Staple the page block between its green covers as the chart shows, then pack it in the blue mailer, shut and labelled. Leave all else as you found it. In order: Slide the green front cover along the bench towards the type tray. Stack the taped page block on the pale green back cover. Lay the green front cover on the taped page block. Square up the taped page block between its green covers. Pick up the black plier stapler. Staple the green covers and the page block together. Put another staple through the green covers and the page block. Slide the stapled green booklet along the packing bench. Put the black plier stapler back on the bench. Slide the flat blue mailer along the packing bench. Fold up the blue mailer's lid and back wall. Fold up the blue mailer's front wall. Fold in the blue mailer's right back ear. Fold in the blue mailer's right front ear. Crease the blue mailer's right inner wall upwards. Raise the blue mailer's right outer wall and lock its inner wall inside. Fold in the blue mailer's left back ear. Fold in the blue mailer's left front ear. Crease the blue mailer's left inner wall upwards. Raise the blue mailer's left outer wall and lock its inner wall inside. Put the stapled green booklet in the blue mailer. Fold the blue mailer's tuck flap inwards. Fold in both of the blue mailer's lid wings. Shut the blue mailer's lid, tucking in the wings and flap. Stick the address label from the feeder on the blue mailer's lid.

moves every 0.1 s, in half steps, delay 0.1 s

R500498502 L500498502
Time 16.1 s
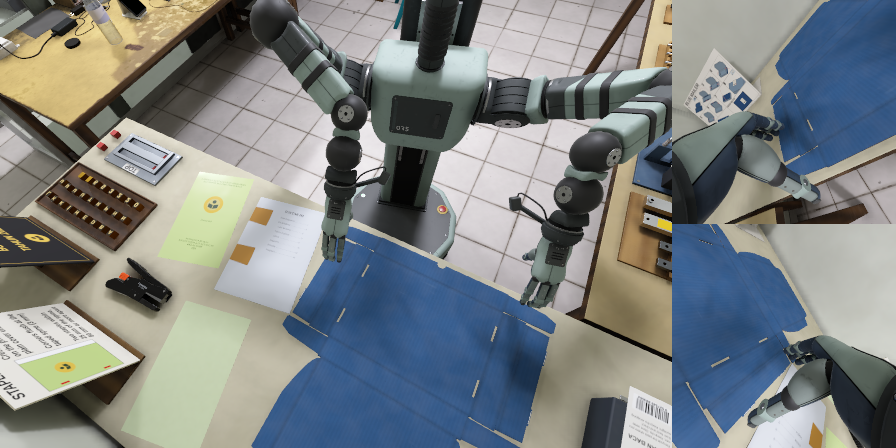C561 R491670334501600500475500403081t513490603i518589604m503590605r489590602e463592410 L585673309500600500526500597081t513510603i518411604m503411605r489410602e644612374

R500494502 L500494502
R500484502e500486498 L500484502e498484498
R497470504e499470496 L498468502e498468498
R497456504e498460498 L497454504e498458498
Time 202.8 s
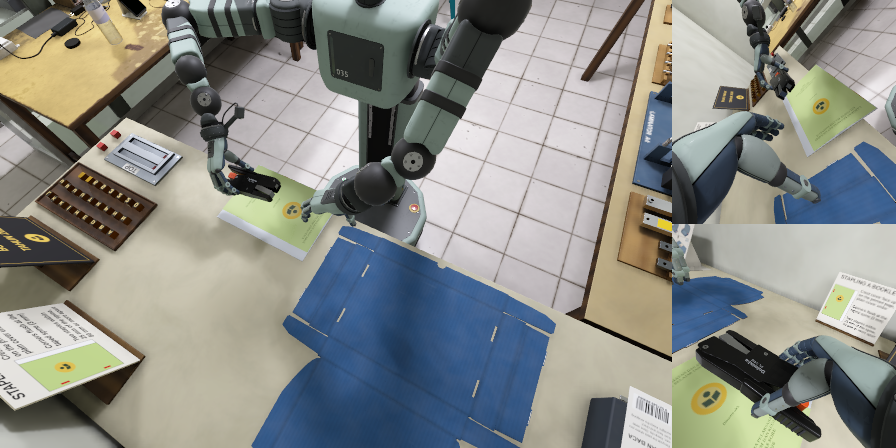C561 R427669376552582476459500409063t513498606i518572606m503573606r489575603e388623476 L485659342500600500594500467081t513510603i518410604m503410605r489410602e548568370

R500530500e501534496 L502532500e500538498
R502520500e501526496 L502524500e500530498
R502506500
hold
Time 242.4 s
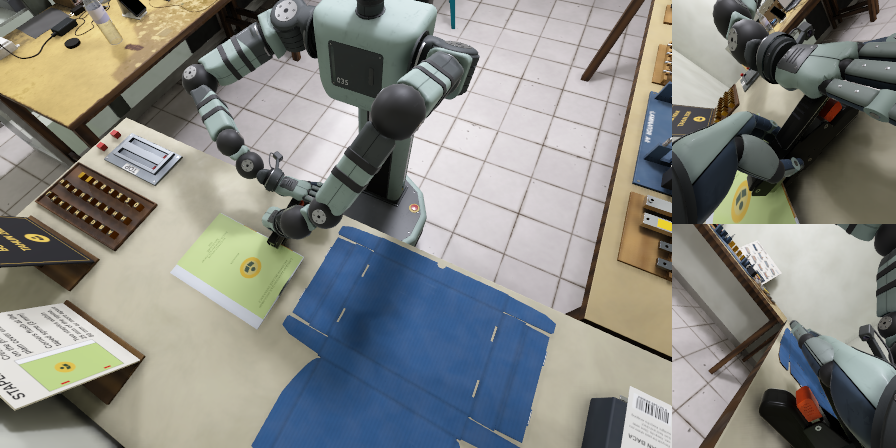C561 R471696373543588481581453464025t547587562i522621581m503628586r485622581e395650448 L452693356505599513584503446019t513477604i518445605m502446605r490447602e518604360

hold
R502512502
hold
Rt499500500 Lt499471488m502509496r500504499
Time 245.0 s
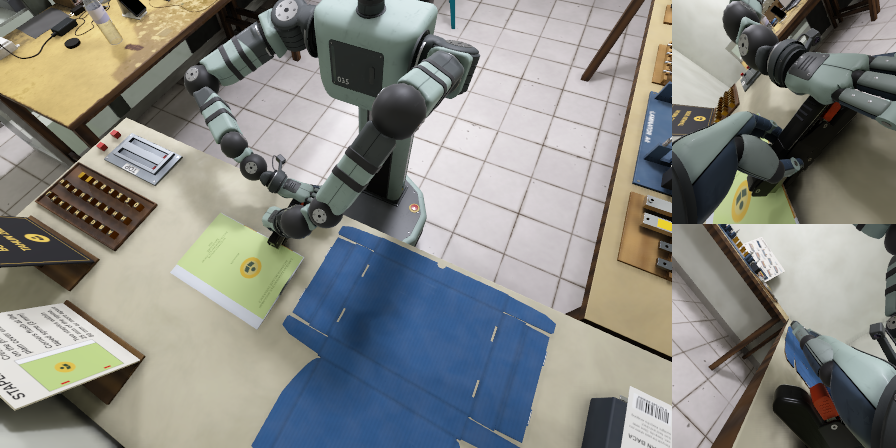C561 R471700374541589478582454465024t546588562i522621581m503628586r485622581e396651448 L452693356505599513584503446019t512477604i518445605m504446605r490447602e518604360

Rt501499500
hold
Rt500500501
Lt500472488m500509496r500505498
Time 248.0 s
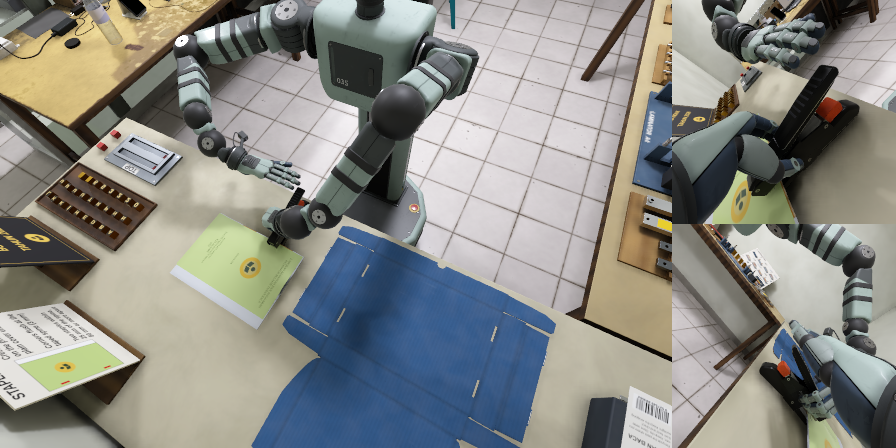C561 R445686386543588480581453464025t548587563i522621581m503628586r485622581e389641467 L452693356505599513584503445019t513477604i518445604m504446605r489447602e518604360

R435488491496504512500
R443488445493508523500t497501500
R449488420492510529500
R449488420492512529500t498501500
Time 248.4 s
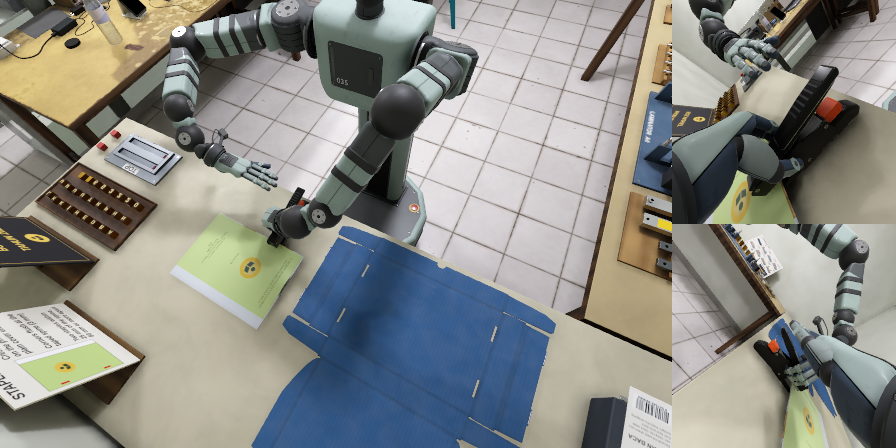C561 R430684381532591475584460462025t546588563i522621581m503628586r485622581e389636469 L452693356505599513584503445019t513477604i518445604m504446605r489447602e518604360

R446486422492512529500t501500500e507484438
R446486422492512529500
R448488422490510529500
R447488420490510531500t501499500
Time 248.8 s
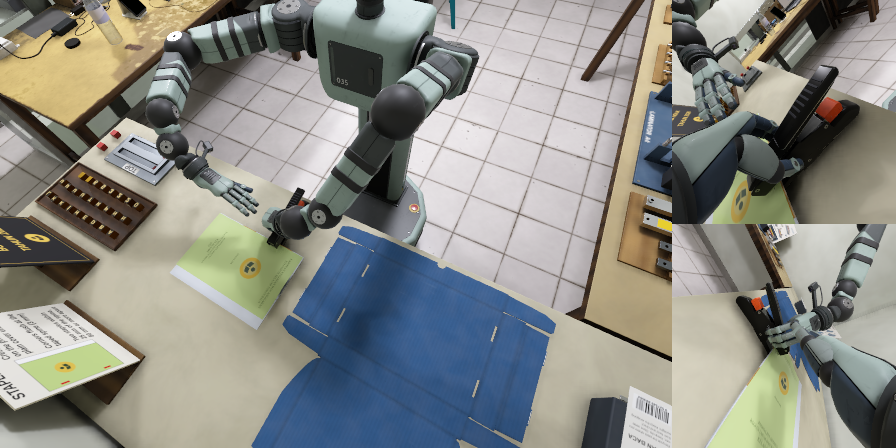C561 R418681364510594468587476457025t546588563i522621581m503628586r485622581e390632456 L452693356505599513584503445019t512477604i518445604m504446605r489447602e518604360

R447488420490512531500t501500500
R446488422490512529500
R447486420490512529500e532488430
R452488427492510527500
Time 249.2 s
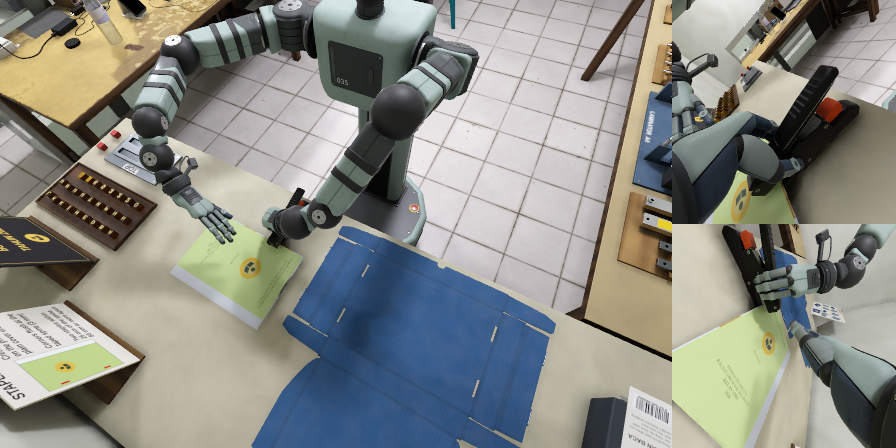C561 R405679346488591461587491451025t547587562i522621581m503628586r485622581e394627443 L452693356505599513584503445019t512477604i518445604m504446605r489447602e518604360

R472494456496506518500 Lt501471488i499515495r501505498
R492494485497504508500
hold
hold
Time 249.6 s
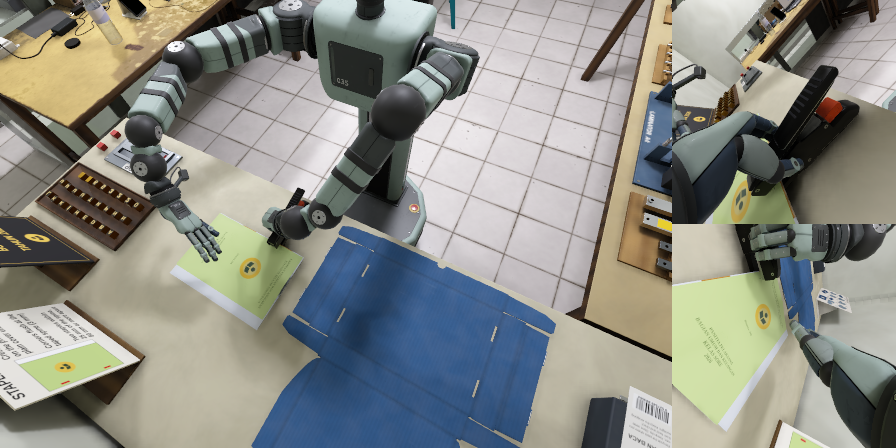C561 R399678337476588459585498447025t547587562i522621581m503628586r485622581e399625434 L452693356505599513584503445019t513477604i517445605m504446605r490447602e518604361

hold
hold
R506500503
hold
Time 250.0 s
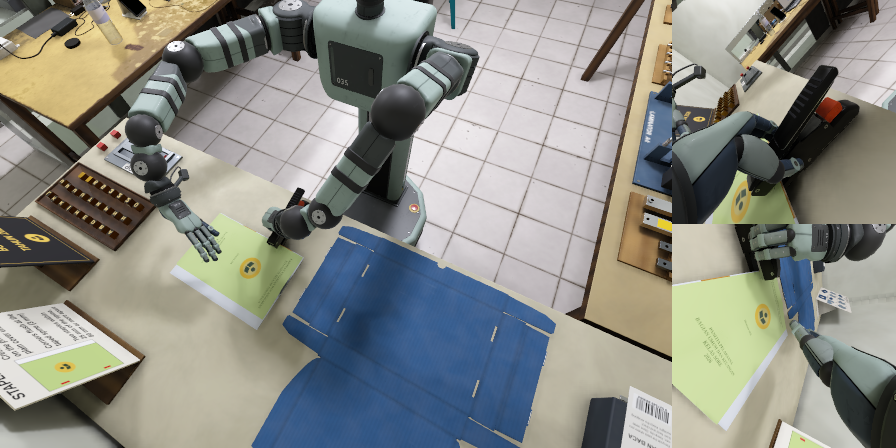C561 R399678337476588459585498447025t547587562i522621581m503628586r485622581e398625434 L452693356505599513584503445019t513477604i517445605m504446605r490447602e518604360

hold
hold
Rt503498501i500499501
Rt519483508i499497503m500498502r500499501
Rt524455521i497493506m500492504r501497503
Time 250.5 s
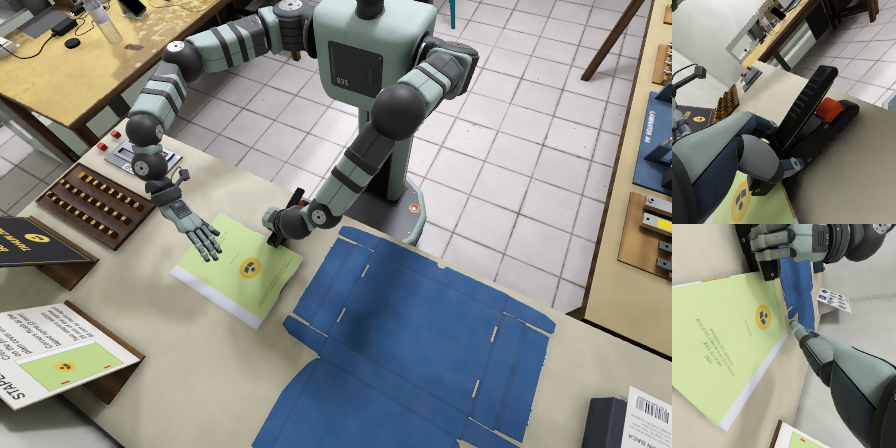C561 R399678338476588459585498447026t549586563i522620582m503628586r485622581e398625435 L452693356505599513584503445019t513477604i517445605m504446605r490447602e518604360

Rt507427532i496491507m500488505r503494504
Rt470413526m500489502r504494504
Rt447425509i498496503m500491501r503493503
Rt453455496
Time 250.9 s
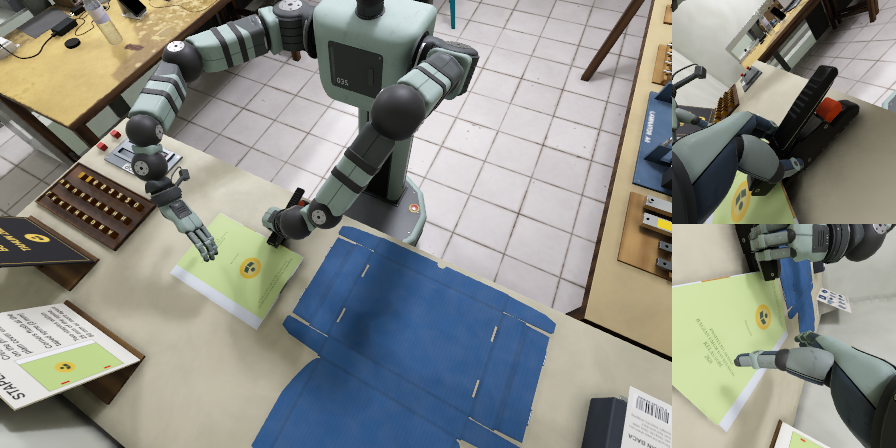C561 R399678338476588459585498447081t551503599i518611589m503615591r489615586e398625435 L452693356505599513584503445019t513477604i517445605m504446605r490447602e518604360

Rt475476490m500497500
Rt490490493
Rt499495496
Rt497499498
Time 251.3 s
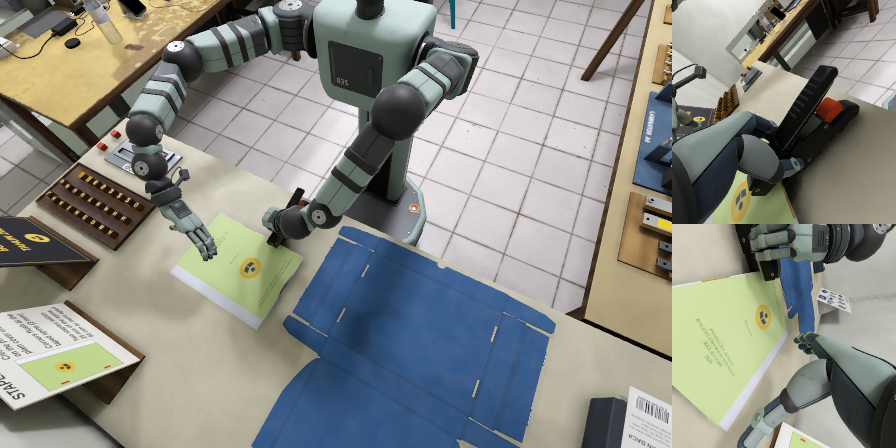C561 R399678338476588459585498447081t515469590i518610590m503611591r489611587e398625435 L452693356505599513584503445019t513477604i517445605m504446605r490447602e518604360

R510512485t498499499
R522536459t498500499
R531554440
R532558434500502500500
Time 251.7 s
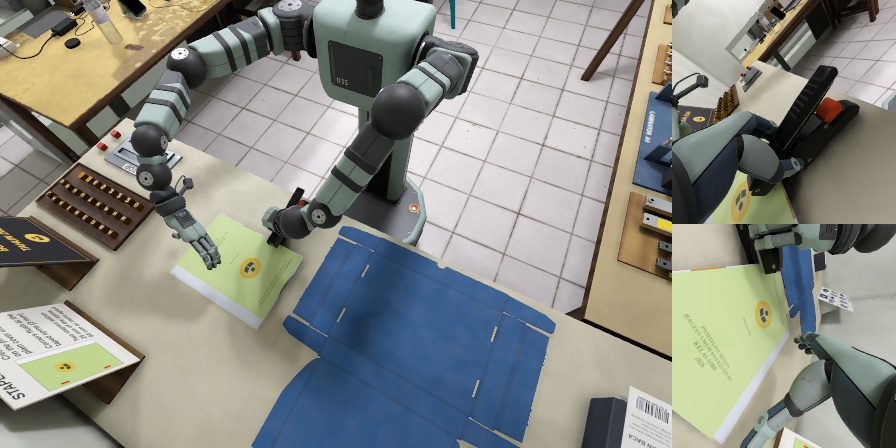C561 R401683332477588459585498447081t513469589i518610590m503611591r489611587e401627430 L452693356505599513584503445019t513477604i517445605m504446605r490447602e518604360

R529556437
R526550445
R525546451500502502500e599542429
R516538470498502502500
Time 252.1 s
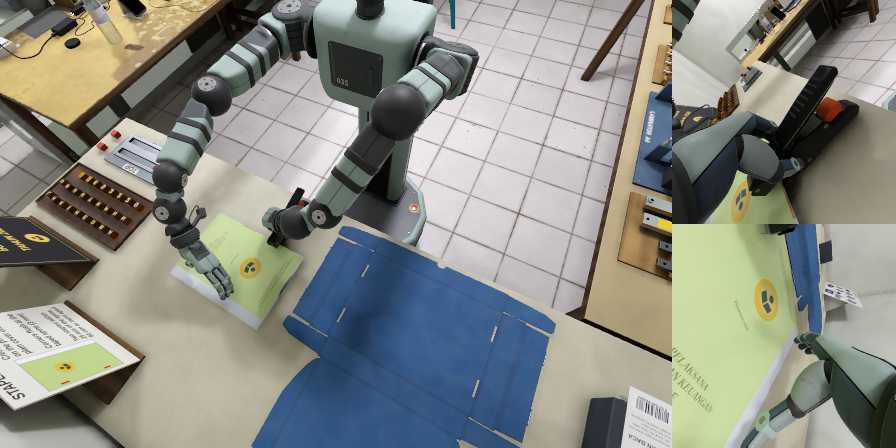C561 R407695318477589460584498446081t513469589i518610590m503611591r489611587e416634414 L452693356505599513584503445019t513477604i517445605m504446605r490447602e518604360

R507528491
R501516506
hold
hold
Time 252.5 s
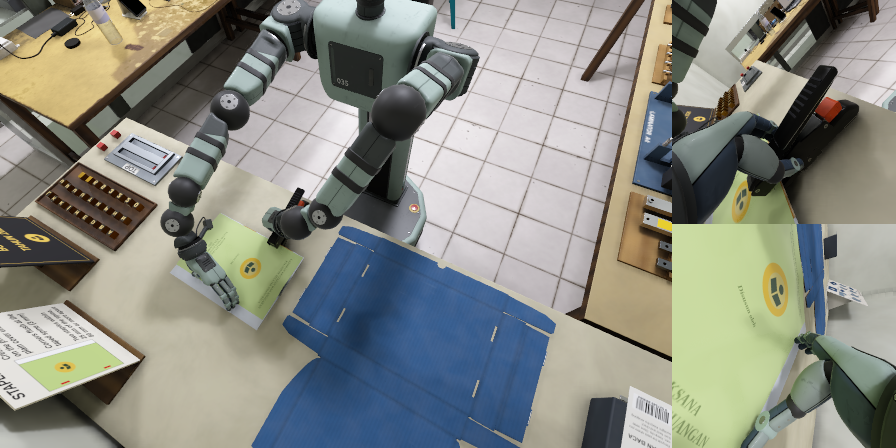C561 R408701315476588459584498446081t513469589i517610590m503611591r489611587e426640408 L452693356505599513584503445019t513477604i517445605m504446605r490447602e518604361

R503500507
hold
Ri501499500
hold
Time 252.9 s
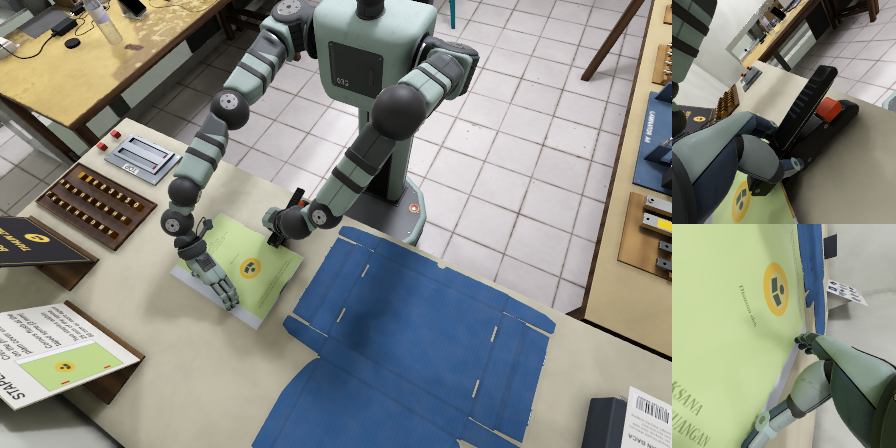C561 R408701315476588459584498446081t512469589i517611589m503611591r489611587e426640408 L452693356505599513584503445019t513477604i517445605m504446605r490447602e518604360

R503502507
R503506507i501499501
R505508507
R503510507t501500500
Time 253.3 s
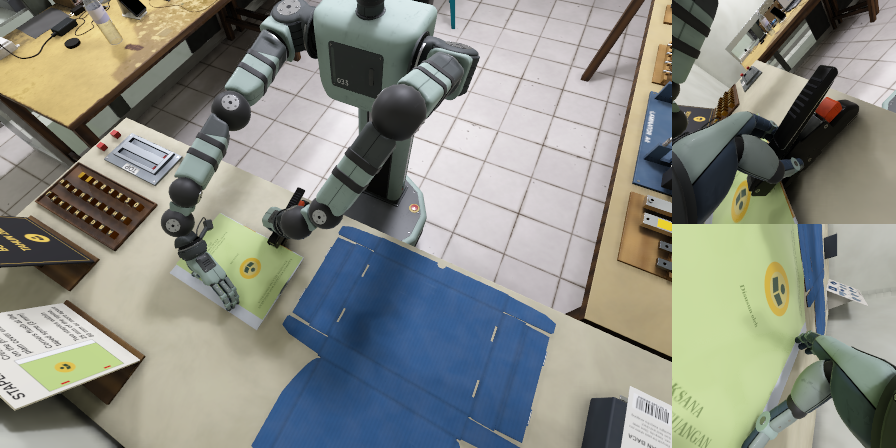C561 R408701315476588459584498446081t512469589i517611589m503611591r489611587e426640408 L452693356505599513584503445019t513477604i517445605m504446605r490447602e518604360

R503510507i502498502
hold
Rt502500501
Lr501504499
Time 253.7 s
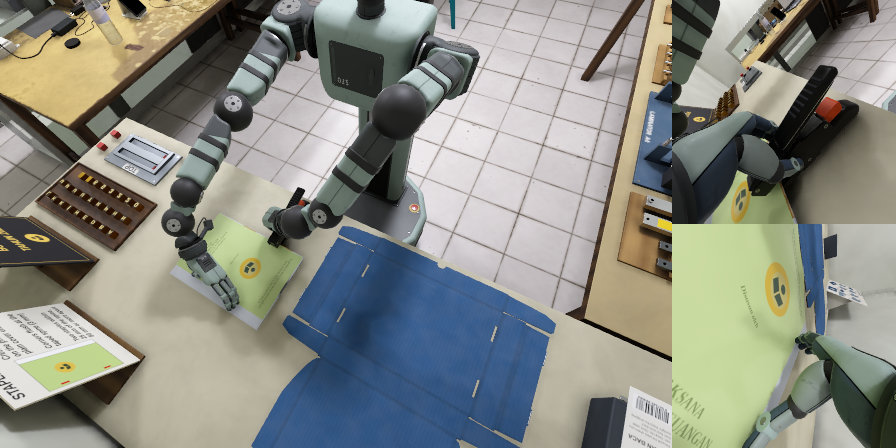C561 R408701315476588459584498446081t512469588i517611589m503611591r489611587e427641407 L452693356505599513584503445019t513477604i517445605m504446605r490447602e518604360

hold
R503512507t503500501 L500496500
Ri503498503 L498494502
L480492511
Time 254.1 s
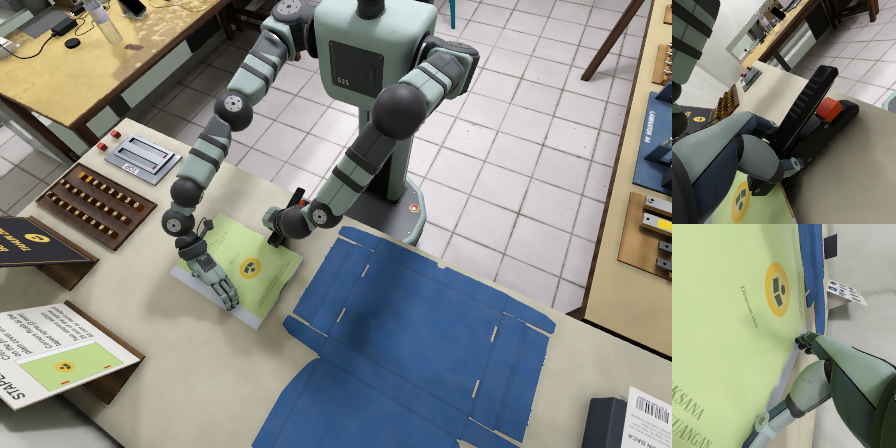C561 R408701315476588459584498446081t512468589i517610589m503611591r489611587e427641407 L452693356505599513584503445019t513477604i517445605m504446605r490447602e518604360

L462494523
Rt503500500i504498502 L453498530
L451498529
Rt504500500i504498501 L451498529
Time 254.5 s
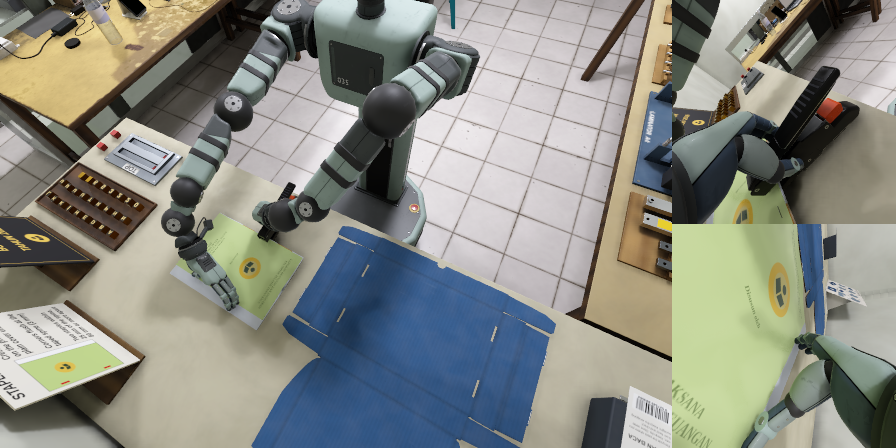C561 R408701315476588459584497446081t512469589i517610590m503611591r489611587e427641407 L444692361505599513584503445019t513477604i517445605m504446605r490447602e514605363

L453498530
R503514508i504498501 L454496528
R503514508 L453496530
L453498530
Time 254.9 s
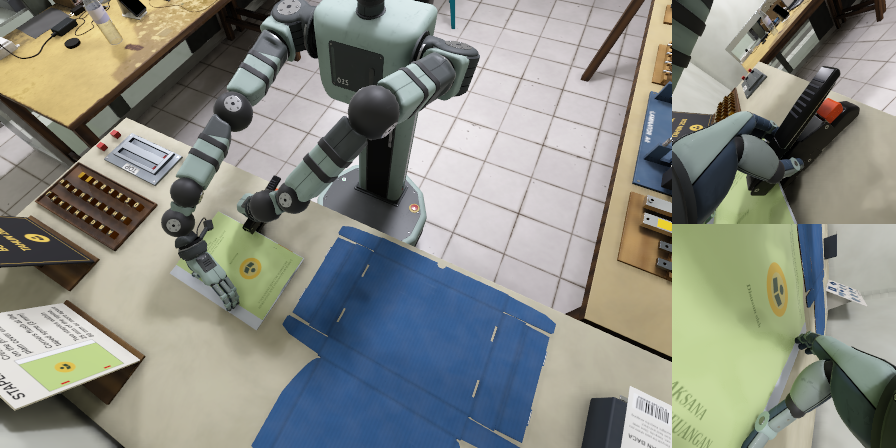C561 R408701315476588459584497446081t512469589i517610589m503611591r489611587e427641407 L434692367505599513584503445019t513477604i517445605m504446605r490447602e508609366

Rt504501500 L458498526
Ri504498502 L473496516
hold
Ri505497503
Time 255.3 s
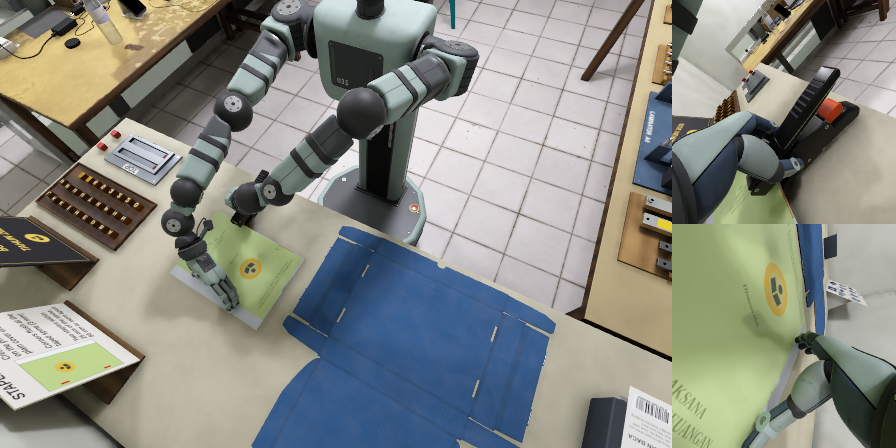C561 R408701315476588459584497446081t512469588i517611589m503611591r489611587e428641407 L426692372505599513584503445019t513477604i517445605m504446605r490447602e503613370

Rt504500501
L502498500
hold
hold
L504498501
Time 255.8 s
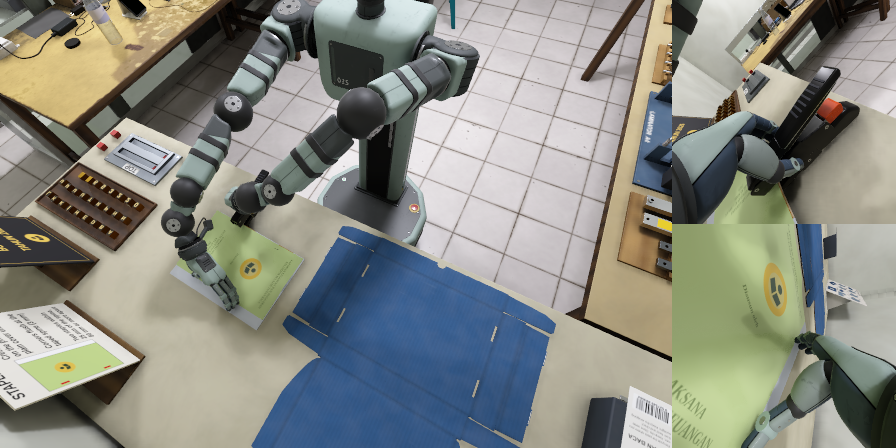C561 R408701315476588459584497446081t512469589i518611589m503611591r489611587e427641407 L426692372505599513584503445019t513477604i517445605m504446605r490447602e503612370

Rt505500501
hold
Ri504496503
hold
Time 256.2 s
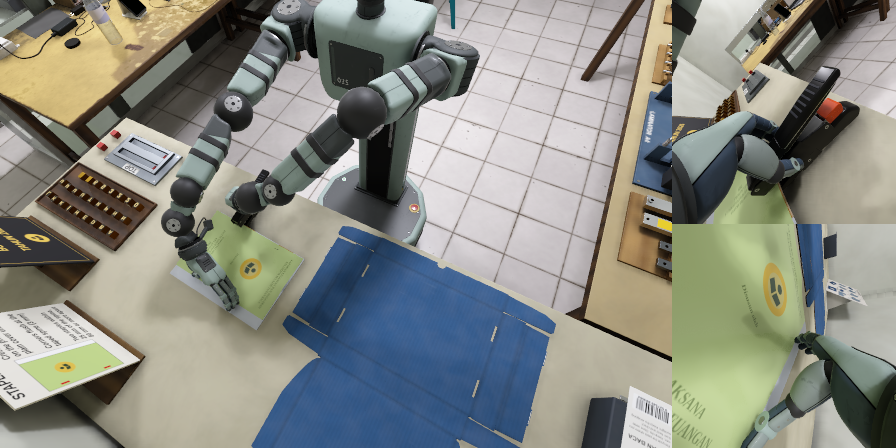C561 R408701315476588459584498446081t513469589i518610590m503611591r489611587e427641407 L427693372505599513584503445019t513477604i517445605m504446605r490447602e503612370

L500500500
L500504500
L502508500
L502508500t502471488m500508497
L502498500
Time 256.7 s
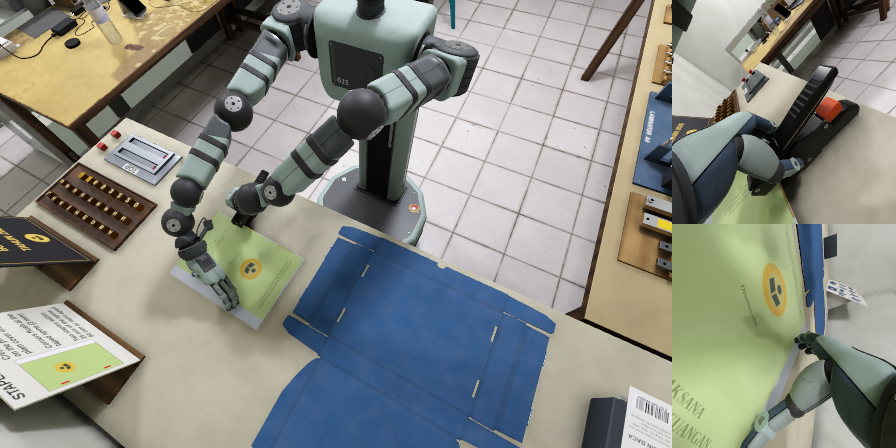C561 R408701315476588459584498446081t513469589i518610590m503611591r489611587e428641407 L426693372505599513584503445019t513477604i517445605m504446605r490447602e503613370

Rt505501500
hold
hold
hold
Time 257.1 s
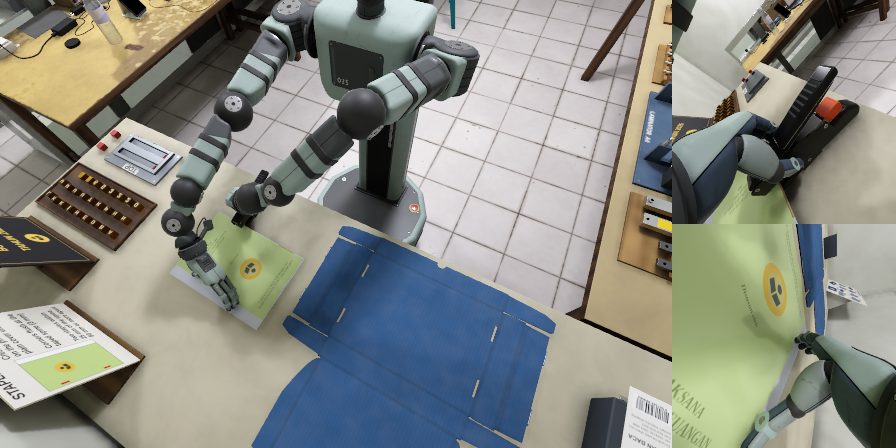C561 R408701315476588459584497446081t513469589i518610589m503611591r489611587e428641407 L426693372505599513584503445019t513477604i517445605m503446605r490447602e503613370

hold
R491486523e450472525
R480468544
R470450552t502500501
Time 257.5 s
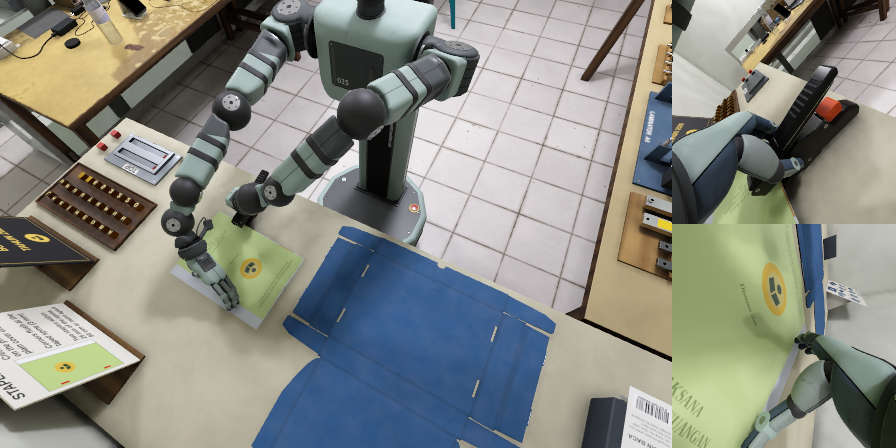C561 R408700316476588459584498446081t515469589i519610590m503611591r489611587e423639409 L427693372505599513584503445019t513477604i517445605m503446605r490447602e503613370

R474444553502500500500t497500500i498502499
R477448563507498493500t496499500i497503498
R479460580512496486500i497503498
R477464592514494484500
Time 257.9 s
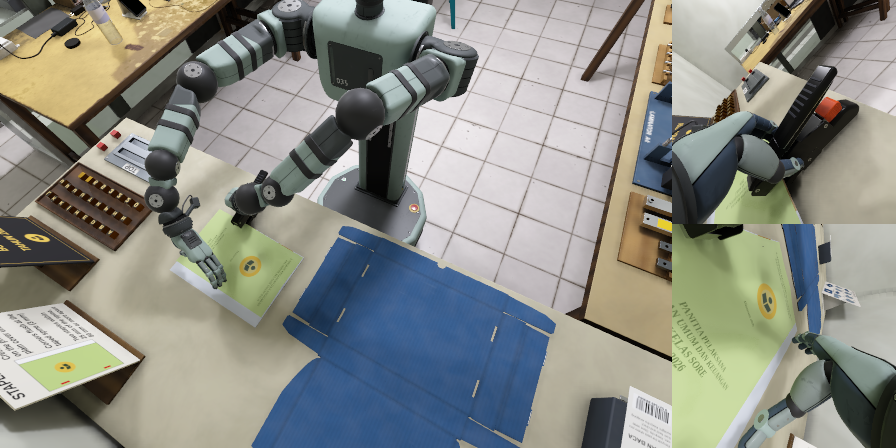C561 R401690328478589461584497446081t514469589i519609591m503611591r489611587e407628423 L426693372505599513584503445019t513477604i517445605m503446605r490447602e503612370

R477466594515494482500
R477466592517496482500
R477466592517496482500
R477468592517494482500
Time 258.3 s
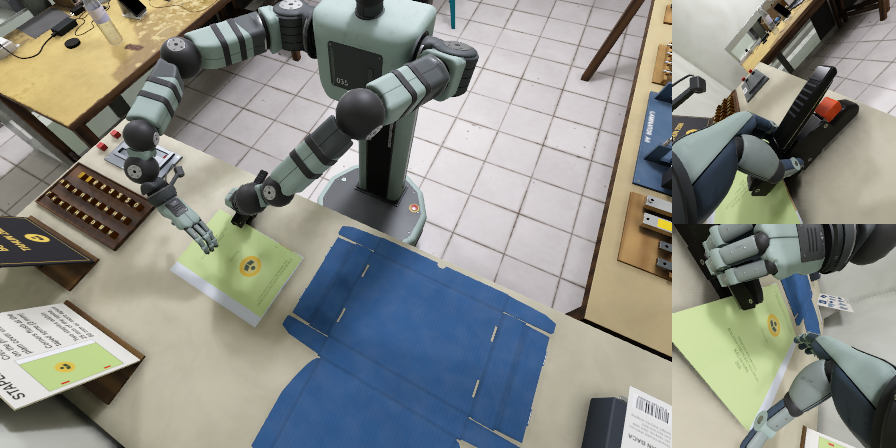C561 R396683347490595470585493449081t513469589i518610590m503611591r489611587e398622436 L426693372505599513584503445019t513477604i517445605m503446605r490447602e503612370

R475466593517494482500
R477466592517494482500
R477466590517496482500e495482520
R477466590517496482500e500478514
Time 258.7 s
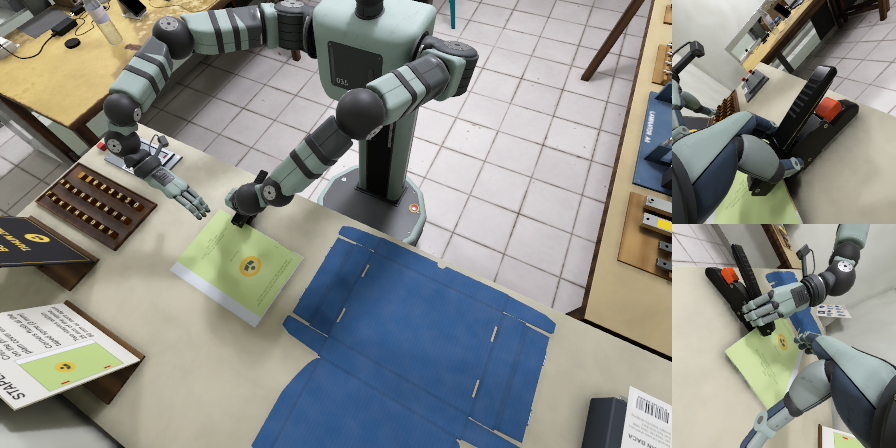C561 R391676367504598481586487451081t513469589i518610590m503611591r489611587e394616446 L426693372505599513584503445019t513477604i517445605m503446605r490447602e503612370

R478468584514496484500e504470513
R486478557510496489500
R497490522
hold
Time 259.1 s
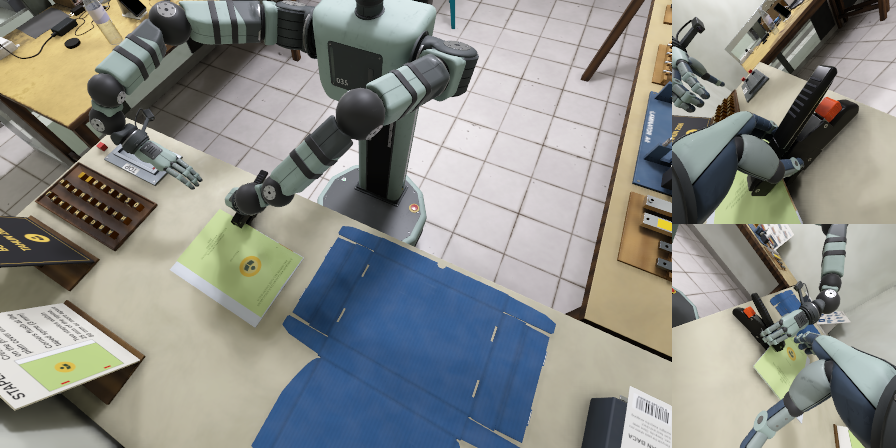C561 R386670384515598490586482452081t513469589i518610590m503611591r489611587e394611451 L426693372505599513584503445019t513477604i517445605m503446605r490447602e503613370

R504498501
Rt499500500
Rt512508505i500501499m500501500
Rt537530509i502505496m500506500r499502500
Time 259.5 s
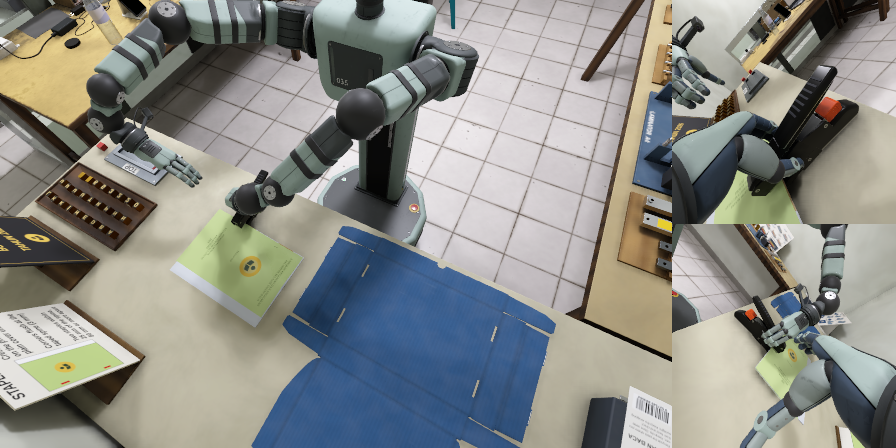C561 R386670384516598491586482453081t513469589i518610590m503611591r489611587e394611451 L426693372505599513584503445019t513477604i517445605m503446605r490447602e503613370

Rt554559499i503508493m500511499r498505498
Rt543582480i504507494m500513497r497506498
Rt506586467m500509497r497506497
Rt481564471i502503498
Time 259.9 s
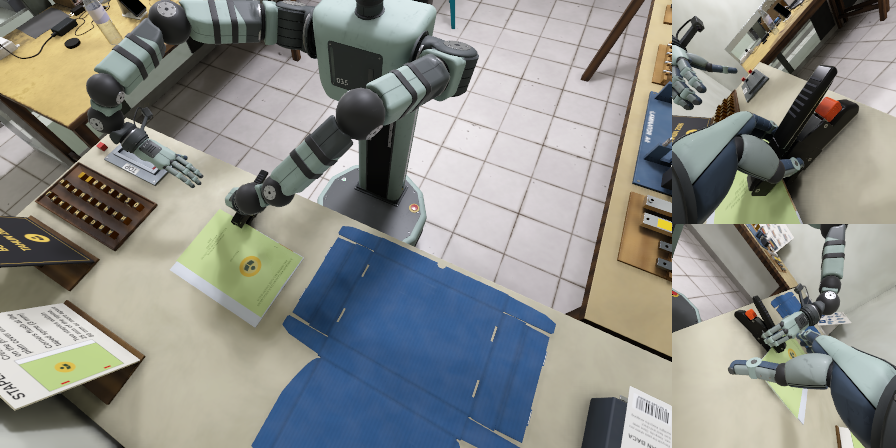C561 R386670384516598491586482453081t569523591i521618584m503622589r488616586e394611451 L426693372505599513584503445019t513477604i517445605m503446605r490447602e503613370

Rt476534484m500502499r499502498
Rt484513496i500501499m500502498r499502498
R506500503t491504500i500501499
R524510518495498491500i500501498
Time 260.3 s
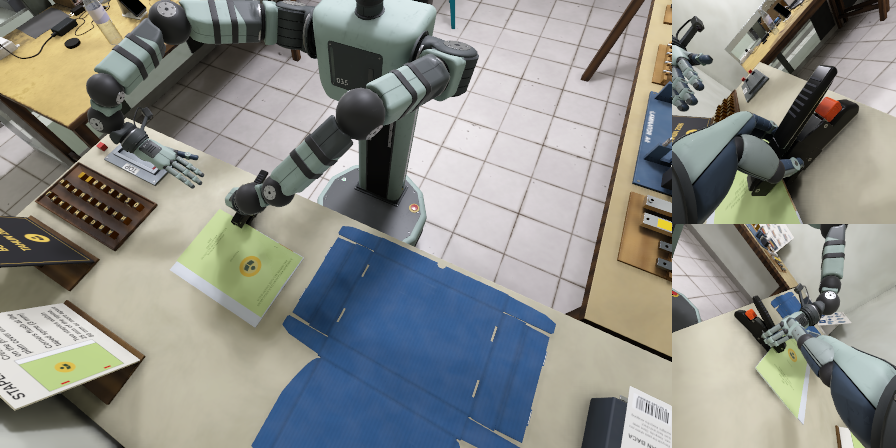C561 R386670384516598491586482453026t551586562i523621582m503628587r485621583e394611451 L426693372505599513584503445019t513477604i517445605m503446605r490447602e503613370

R545522537491494480500t499500500i500501498
R556526546489494476500i500501498
R558526547488494474500t499501500i500501499
R558526547488492474500t499501500i500502498
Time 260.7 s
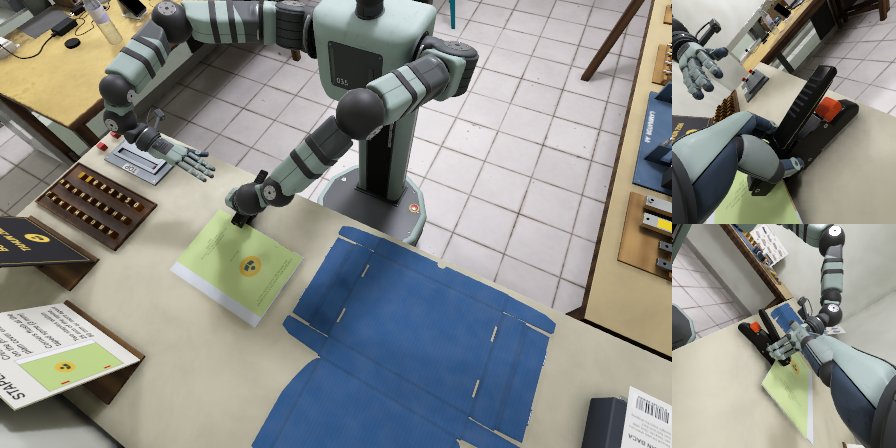C561 R394674390527595487585470457025t548587562i522619583m503628586r485622582e390617461 L426693372505599513584503445019t513477604i517445605m503446605r490447602e503613370

R561528543487492476500
R573530528492496485500t501500500i500502498
R587534512
R594536503
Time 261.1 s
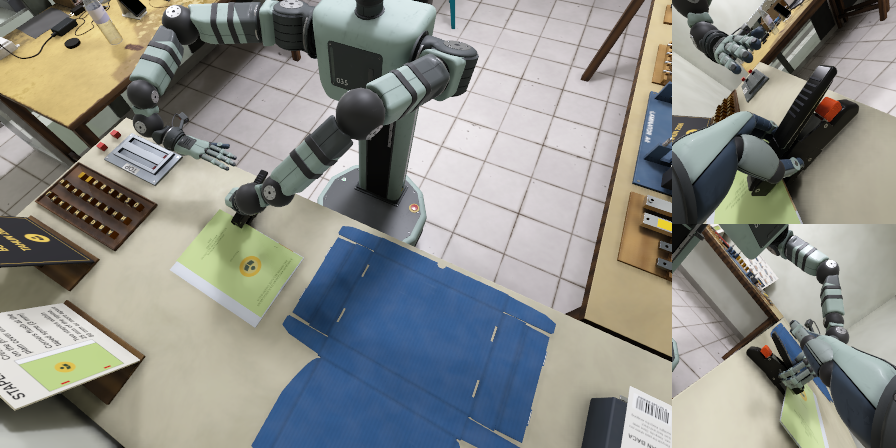C561 R407681398542589481581454464025t547587562i523621581m503629586r485622582e388626475 L426693372505599513584503445019t513477604i517445605m503446605r490447602e503613370

R595536501
R578522493t499500500
R559508482
R548502476
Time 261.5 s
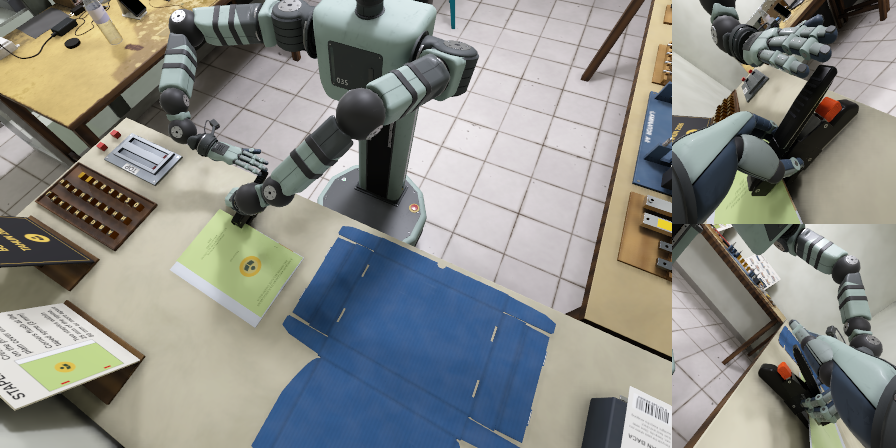C561 R427688398542589481581454463026t548587562i522621581m503629586r485622582e388631477 L426693372505599513584503445019t513477604i517445605m503446605r490447602e503613370

R548500474
R548500474t498501500
R548502474
R548502476t501500500
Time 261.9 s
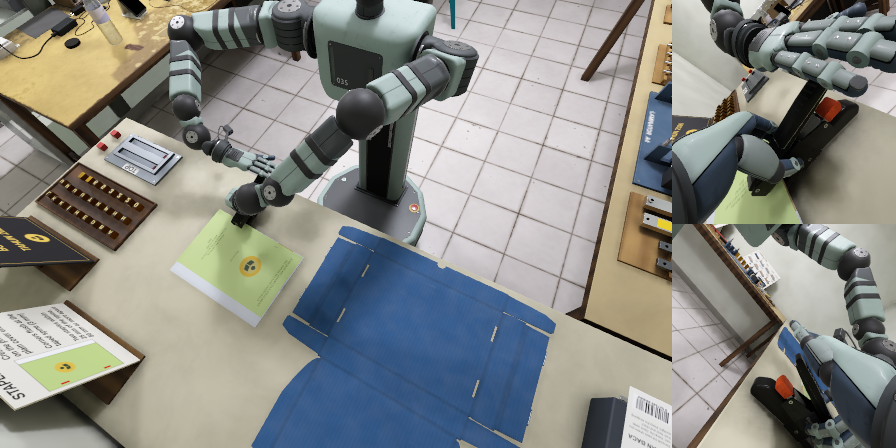C561 R436688393542589481581454463025t547587562i522621581m503629586r485622582e388632473 L426693372505599513584503445019t513477604i517445605m503446605r490447602e503613370

R546500478t501500500
R530500486
hold
R504498501t501500500
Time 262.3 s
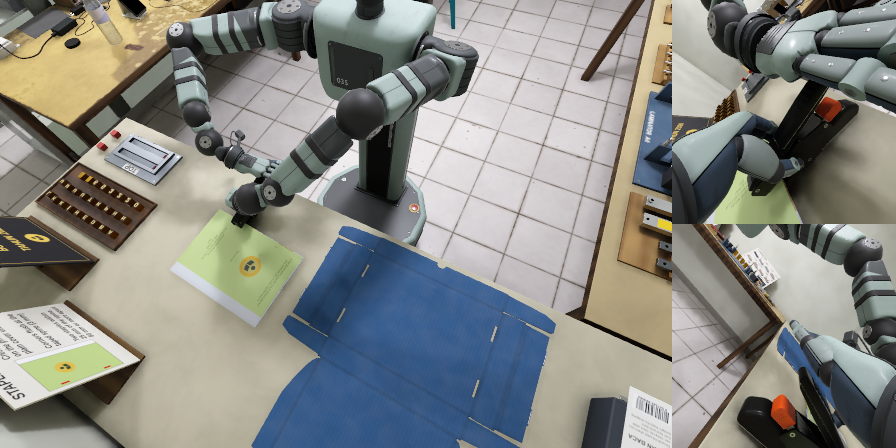C561 R444689388542589481581454463025t547587562i522621581m503629586r485622582e388633468 L426693372505599513584503445019t513477604i517445605m503446605r490447602e503613370

hold
Rt499500500
Rt497501500
hold
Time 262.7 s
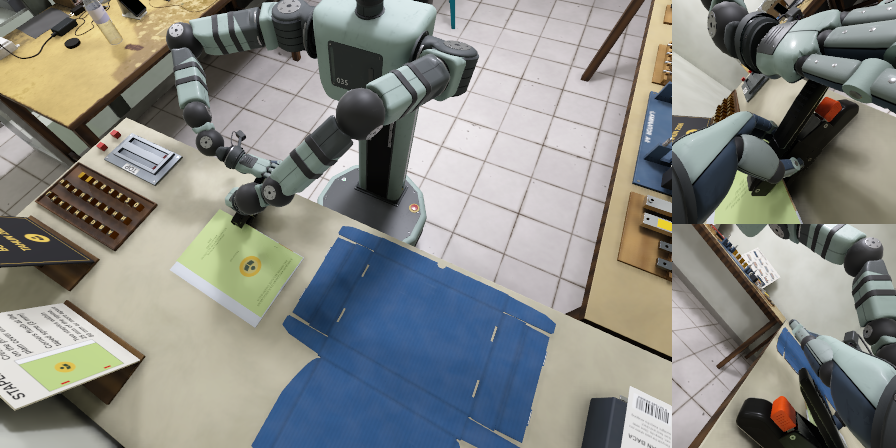C561 R444689388542589481581454463025t548587562i522621581m503629586r485622582e388633468 L426693372505599513584503445019t513477604i517445605m503446605r490447602e503613370

R500498500t499500500
hold
hold
Rt501500500
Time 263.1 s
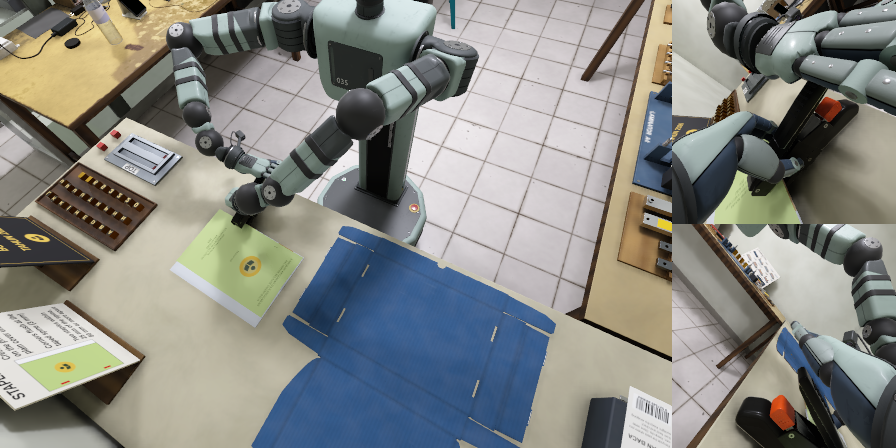C561 R444689388542589481581454464025t546587562i522621581m503629586r485622582e388633468 L426693372505599513584503445019t513477604i517445605m503446605r490447602e503613370

hold
R502504502
R504514503
R503522505
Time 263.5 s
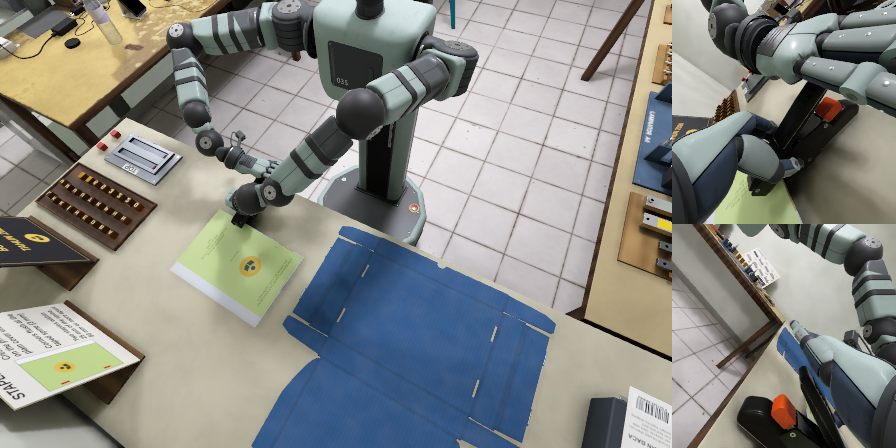C561 R444689388542589481581454464025t547587562i522621581m503629586r485622582e388633468 L426693372505599513584503445019t513477604i517445605m503446605r490447602e503613370

R503524505
R505522505
R505522505 Lt500471488i501516494r499504499
R505524505
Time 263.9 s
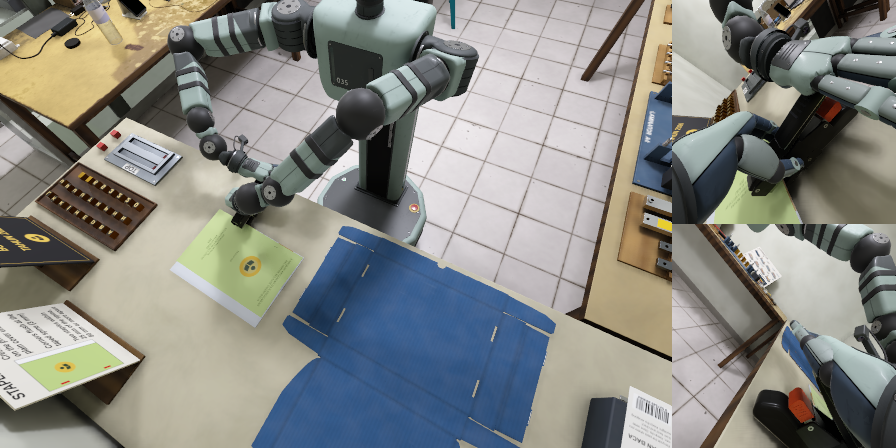C561 R444694389542589481581454464025t547587562i522621581m503629586r485622582e389635467 L426693372505599513584503445019t513477604i517445605m503446605r490447602e503613370

R503524505t501500500
R504520503 Li499514495
Rt501499500
R502512500t498500500
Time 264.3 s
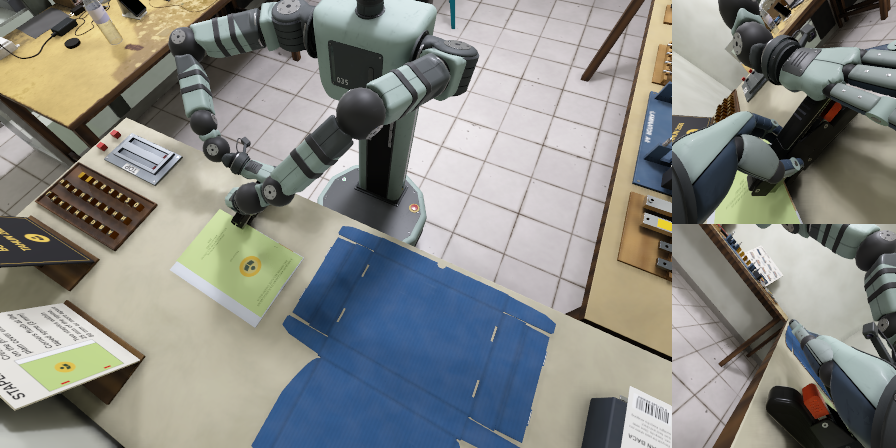C561 R445697389542589480581454464026t549587562i522621581m503629586r485622582e389636467 L426693372505599513584503446019t513477604i520445605m503446605r489447602e503613370

Rt497501500
Rt493502500
R502512500t498501500
R502516502
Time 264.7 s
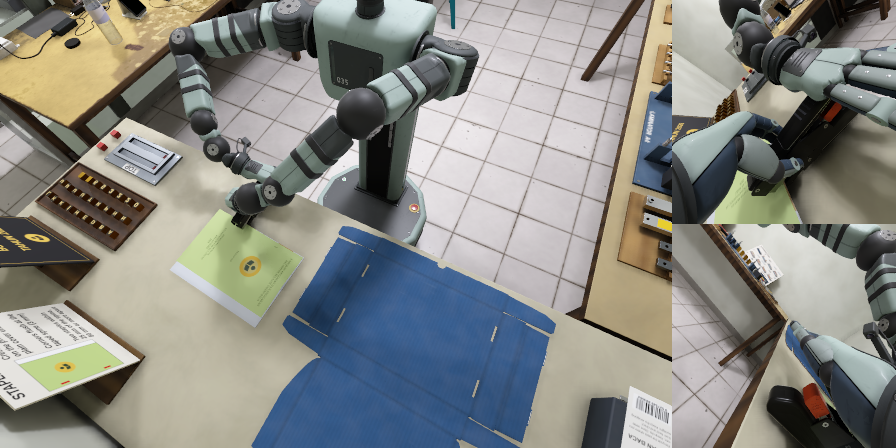C561 R445697389542589480581454464024t545588562i522621581m503629586r485622582e389636467 L426693372505599513584503446019t513477604i520445605m503446605r489447602e503613370

R502518502t502499500
R501520504
R501522504t501499500
Rt502499500 L502498500
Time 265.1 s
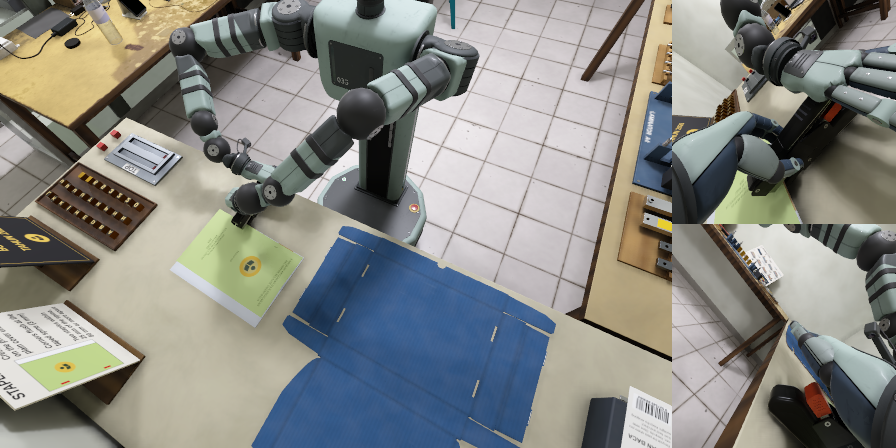C561 R445698389542589480581454464025t546587562i522621581m503629586r485622582e389636467 L426693372505599513584503446019t513477604i520445605m503446605r489447602e503613370

Rt503499500
Rt498501500 Lt502471488r501505499
hold
R501522504
R501526504t501500500
R501530504
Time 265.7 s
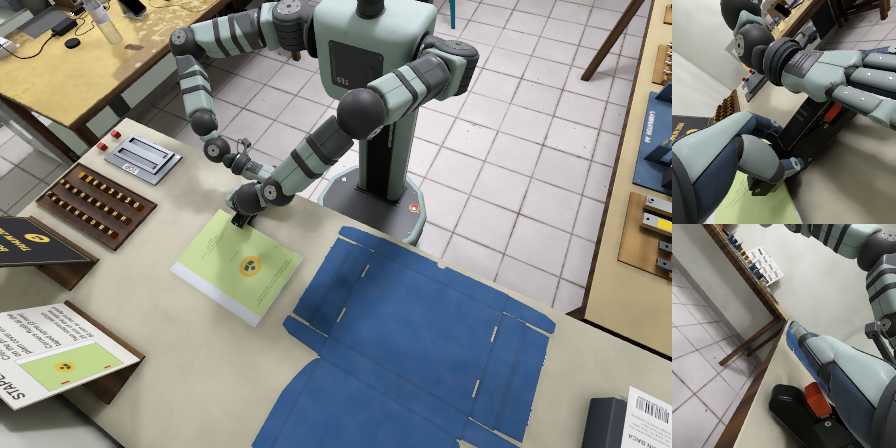C561 R445698389542589480581454464025t546587563i522621581m503629586r485622582e389636466 L426693372505599513584503446019t513477604i520445605m503446605r489447603e503613370

R501532504t501500500
R501532504t498501500
R501532504505500497500
hold
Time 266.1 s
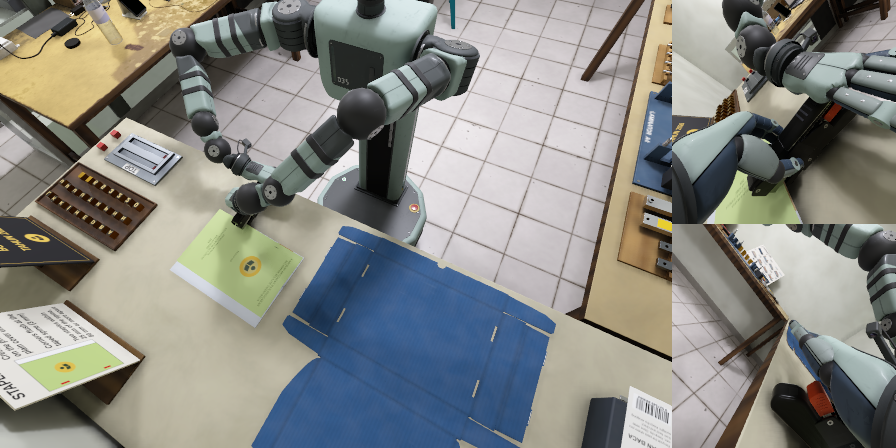C561 R445699389541589479581454465025t547587563i522621581m503629586r485622582e389636466 L426693372505599513584503446019t513477604i520445605m503446605r489447603e503613370

hold
R501534506 Li498515494r501506498
R501538506
R501538506
hold
R501536506t499501499
